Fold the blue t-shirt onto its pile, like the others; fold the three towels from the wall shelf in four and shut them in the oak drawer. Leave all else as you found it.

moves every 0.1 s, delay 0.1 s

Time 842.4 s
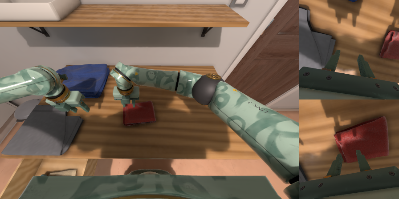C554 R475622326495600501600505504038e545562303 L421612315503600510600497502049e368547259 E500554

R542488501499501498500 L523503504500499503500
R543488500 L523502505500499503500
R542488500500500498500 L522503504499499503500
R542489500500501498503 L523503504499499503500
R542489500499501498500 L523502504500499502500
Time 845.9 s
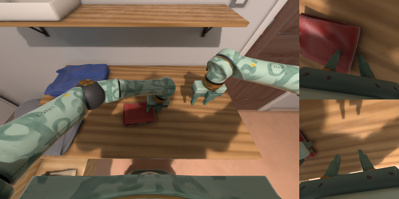C554 R558609320500600500600500502048e619547282 L504639329475597500596525512049e453567302 E500554

L500513499
L500510500
hold
hold
hold
hold
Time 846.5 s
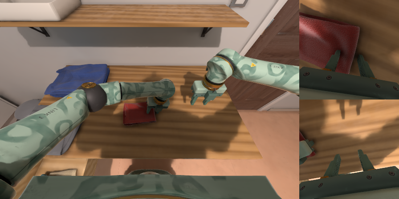C554 R558609320500600500600500502048e619547282 L504642329475597499596525512048e454569301 E500554

L498503500500500500495
L497503499500500500488
L495503499
L496502499501500500490
L495502499
L496502499500500500495
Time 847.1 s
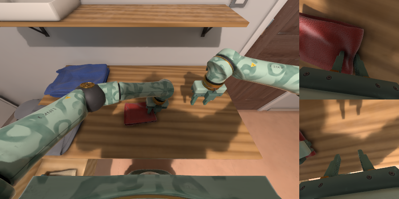C554 R558608320500600500600500502048e619547282 L503643329475597500596525512027e453569301 E500554

L495502499
L495502499500499500490
L495503499500499500490
L495503499499500500492
L496502499499500500492
